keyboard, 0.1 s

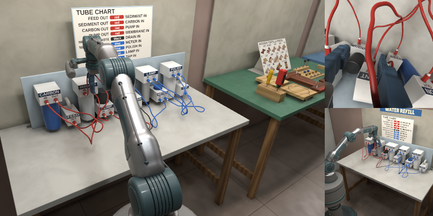R -319 560 1155, -7 99 10, -82 0 -57, 67. Base. Camera 796, 3 49 87, 100 -6 0

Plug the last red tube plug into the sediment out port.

> d7 r2 s14 k1 l1 z23
